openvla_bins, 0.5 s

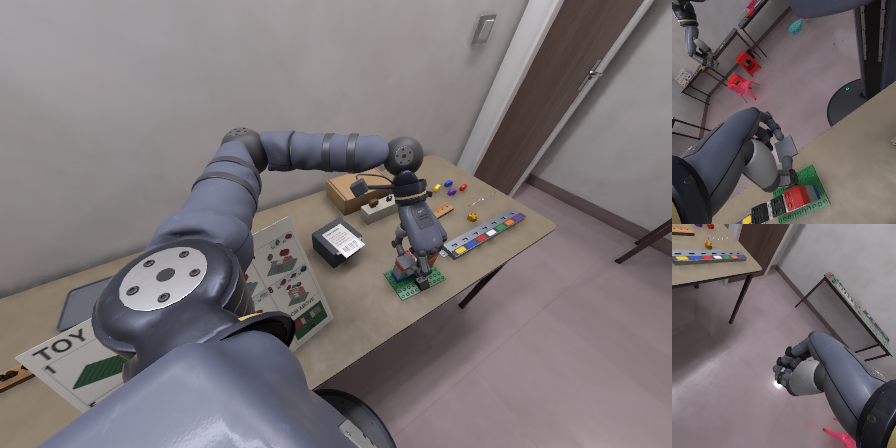R 501 303 172, 0 70 72, 72 -50 48, 0, tips 16 43 123, 24 52 125, 6 49 125, -10 42 60, -22 40 55. L 154 84 484, 0 70 72, -42 -65 63, 16, tips 17 -25 107, 18 -67 108, 6 -45 63, -10 -43 56, -22 -42 51. Base. Head 46 46. Camera 600, 0 -70 -72

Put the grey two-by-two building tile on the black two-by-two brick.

128 128 128 128 128 128 0 128 128 128 128 128 128 128 128 128 128 128 128 128 128 128 128 128 128 128 128 128 2 128 128 128 128 128 128 128 128 128 128 128 128 128 128 128 232 128 129 128 128
